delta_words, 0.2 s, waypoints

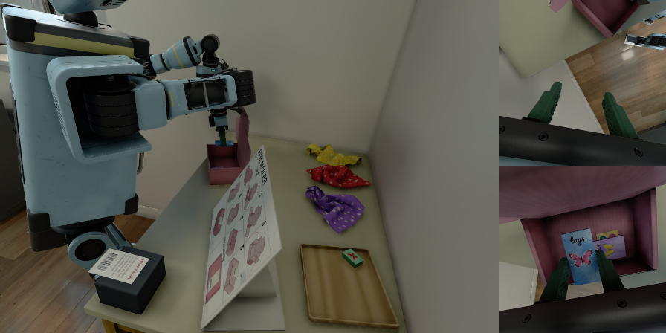R -76 522 1069, 13 99 3, 20 0 -98, 37. L -151 384 1255, -2 100 -2, -79 -2 -61, 58. Base. Camera 652, 3 51 86, 100 -7 0

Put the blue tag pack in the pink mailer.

R right 2 down 53 away 17 tipright 1 close 5 L right 0 B500500500
